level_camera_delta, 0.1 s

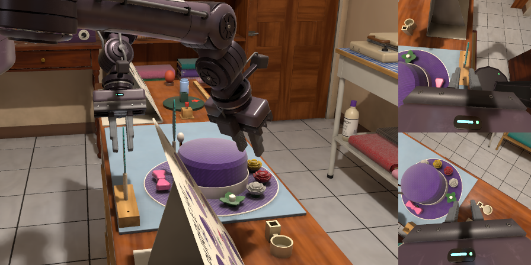R 105 364 876, 32 87 39, 78 0 -63, 28. L -154 407 972, 13 79 -60, -98 0 -21, 20. Base. Camera 546, 1 36 93, 100 -2 0

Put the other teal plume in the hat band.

R500500500500500500500 L504507485
